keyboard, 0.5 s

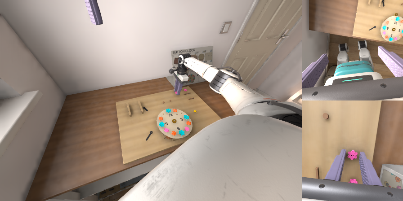R 205 508 622, 0 100 0, -24 0 97, 35. L -139 12 152, 0 100 0, 80 0 60, 128. Base. Camera 542, 0 70 72, 100 0 0

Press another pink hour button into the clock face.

R> x20
